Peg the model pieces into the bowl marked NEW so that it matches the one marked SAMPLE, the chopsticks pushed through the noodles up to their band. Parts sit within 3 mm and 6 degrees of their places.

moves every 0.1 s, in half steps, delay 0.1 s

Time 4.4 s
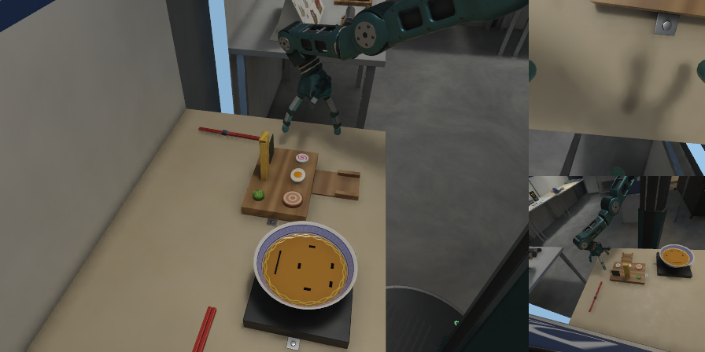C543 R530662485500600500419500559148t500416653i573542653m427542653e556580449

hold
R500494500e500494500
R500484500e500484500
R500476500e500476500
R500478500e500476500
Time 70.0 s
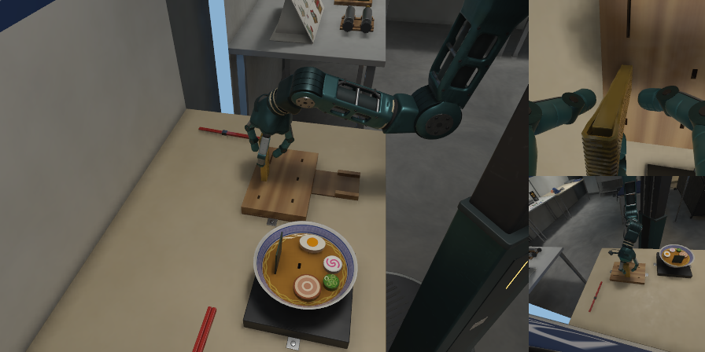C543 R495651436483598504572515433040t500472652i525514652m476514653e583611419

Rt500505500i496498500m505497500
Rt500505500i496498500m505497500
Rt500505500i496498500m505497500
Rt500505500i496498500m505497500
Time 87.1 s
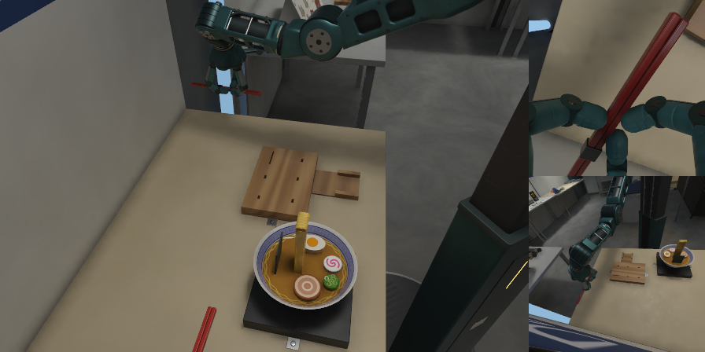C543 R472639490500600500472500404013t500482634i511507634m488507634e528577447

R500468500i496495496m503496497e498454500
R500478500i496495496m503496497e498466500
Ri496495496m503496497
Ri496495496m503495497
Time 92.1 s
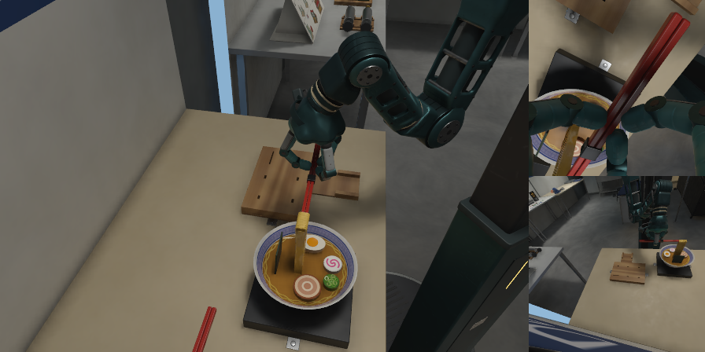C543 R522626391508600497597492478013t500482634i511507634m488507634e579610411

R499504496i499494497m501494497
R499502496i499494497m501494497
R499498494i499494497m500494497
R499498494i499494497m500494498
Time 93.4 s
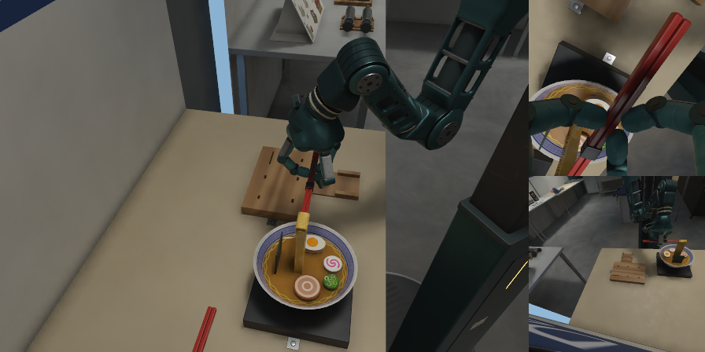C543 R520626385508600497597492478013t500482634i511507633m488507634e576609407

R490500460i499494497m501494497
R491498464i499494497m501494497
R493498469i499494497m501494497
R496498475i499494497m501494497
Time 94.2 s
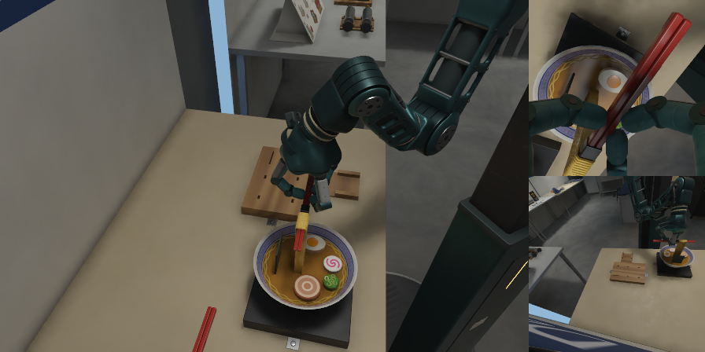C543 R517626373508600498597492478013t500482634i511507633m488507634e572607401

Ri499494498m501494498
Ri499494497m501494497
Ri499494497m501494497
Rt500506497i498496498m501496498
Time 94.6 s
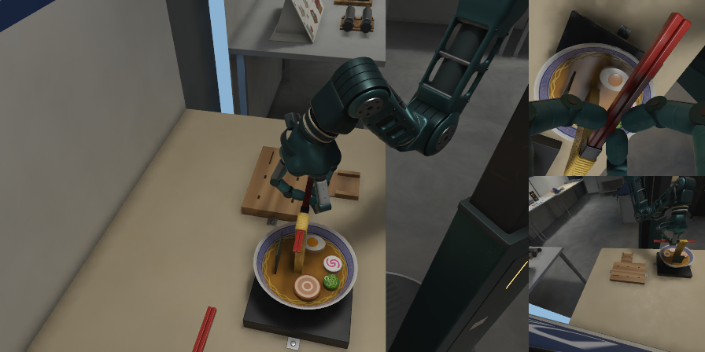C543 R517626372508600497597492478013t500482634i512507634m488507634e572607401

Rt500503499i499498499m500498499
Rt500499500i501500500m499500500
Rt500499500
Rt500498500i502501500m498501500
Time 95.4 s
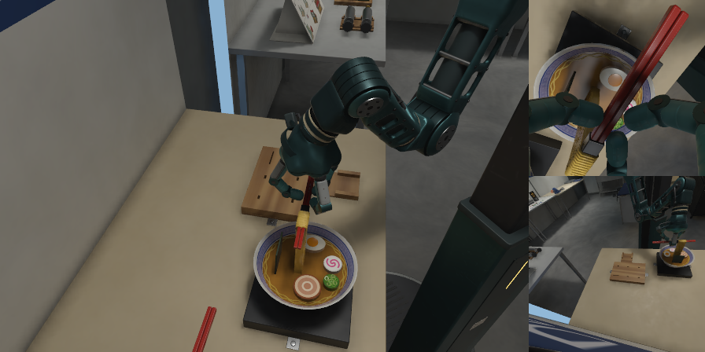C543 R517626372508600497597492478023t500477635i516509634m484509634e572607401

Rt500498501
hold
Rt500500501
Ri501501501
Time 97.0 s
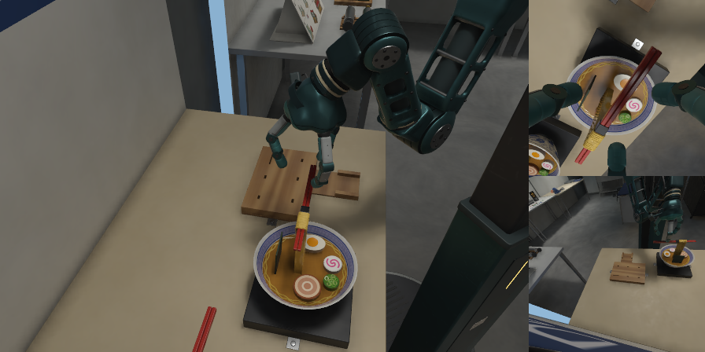C543 R515609383490599492597508478070t500456652i538522651m462522651e571607404

R497482522499502508500
R498492512
hold
R500500500500500500500
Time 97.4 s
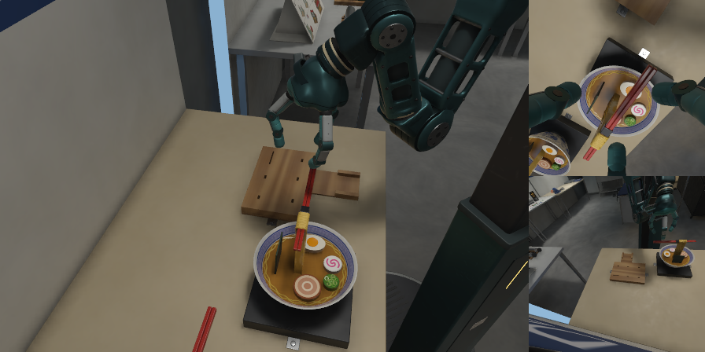C543 R514606387485598491596513477071t500456652i538522651m462522651e571607405

hold
hold
hold
hold
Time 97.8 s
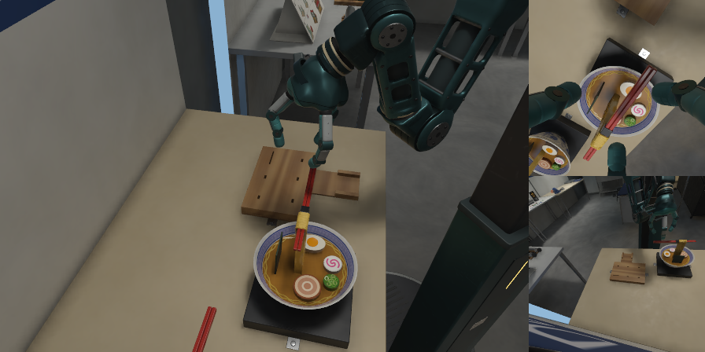C543 R514606387485598491596513477071t500456652i538522651m462522651e571607405

hold
hold
hold
hold
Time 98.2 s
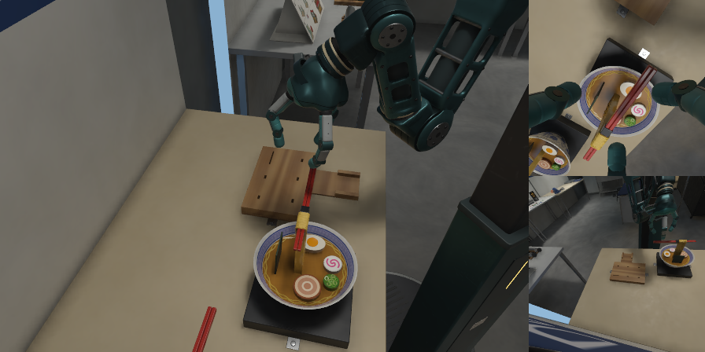C543 R514606387485598491596513477071t500456652i538522651m462522651e571607405

done
